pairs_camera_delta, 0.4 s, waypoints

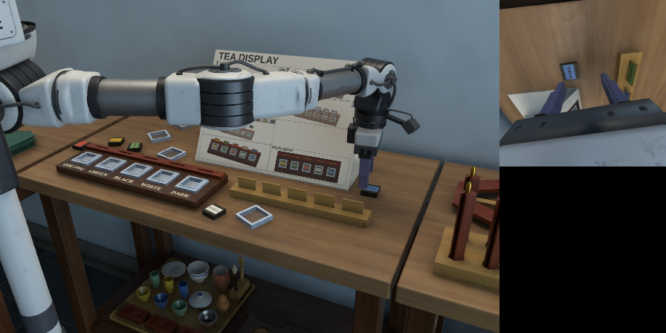R 256 18 1064, 3 89 46, -34 44 -83, 66. Base. Camera 1377, -4 -89 -46

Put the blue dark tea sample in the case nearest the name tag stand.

position x=+19 y=+7 z=+27 rotation rx=+0.0 ry=+5.5 rz=+2.4 | base forward=+0 left=+0 turn_left=+0.0
